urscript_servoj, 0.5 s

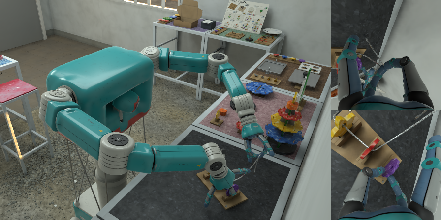R joints 88 31 -83 63 101 -53 75, 623 -40 56, 22 41 -89, 88 -48 0, 12, tips 0 -12 123, 96 0 108, 0 14 123, -96 0 108. L joints 86 46 -79 79 -105 34 111, 679 103 132, 60 -47 -65, 62 78 2, 0, tips 0 4 112, 75 0 121, 0 -4 113, -75 0 122. Torso joints 337. Base. Camera 796 -757 817, -45 72 -53, 84 55 3
servoj([1.5408, 0.5381, -1.4430, 1.0932, 1.7557, -0.9208, 1.3005]) # right
rq_move(230) # right
set_thumb([0.000, -0.012, 0.123]) # right
set_index([0.096, 0.000, 0.108]) # right
set_middle([0.000, 0.014, 0.123]) # right
set_ring([-0.096, 0.000, 0.108]) # right
servoj([1.4955, 0.8084, -1.3846, 1.3866, -1.8272, 0.5912, 1.9425]) # left
rq_move(255) # left
set_thumb([0.000, 0.004, 0.112]) # left
set_index([0.075, 0.000, 0.121]) # left
set_middle([0.000, -0.004, 0.113]) # left
set_ring([-0.075, 0.000, 0.122]) # left
set_torso([0.337])
set_base([0.000, 0.000, 0.0000])

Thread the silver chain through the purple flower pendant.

servoj([1.5409, 0.5378, -1.4430, 1.0924, 1.7560, -0.9209, 1.3001]) # right
rq_move(255) # right
set_thumb([0.000, -0.005, 0.123]) # right
set_index([0.095, 0.000, 0.109]) # right
set_middle([0.000, 0.009, 0.123]) # right
set_thumb([0.000, -0.004, 0.106]) # left
set_index([0.076, 0.000, 0.121]) # left
set_middle([0.000, 0.007, 0.105]) # left
